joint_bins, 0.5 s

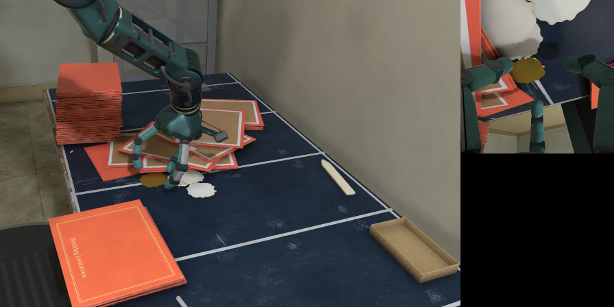R joints -3 8 47 32 -45 134, 325 63 432, -37 5 -93, -79 -54 29, 73, tips 0 -43 152, 40 23 153, -40 23 152. Torso joints 545. Camera -8 -776 972, 45 75 -48, 87 -49 6

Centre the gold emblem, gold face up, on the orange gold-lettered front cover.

119 133 118 129 136 133 138 128 125 128 128 128 128 128 128 128 128
